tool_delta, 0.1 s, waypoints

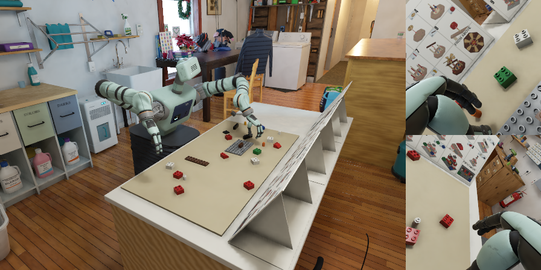R -209 489 968, 0 100 0, 43 0 -90, 81, tips 13 -10 103, 20 89 104, 6 90 105. L 265 589 1274, 0 100 -1, -77 1 63, 26, tips 13 -20 104, 20 -59 105, 6 -59 105. Base. Camera 1459, -1 41 91, 100 2 0

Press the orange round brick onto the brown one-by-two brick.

R498500501500500499500t500500500i500500500m499500500 L469484497499499503504t500502500i500498500m500498500 B500500500
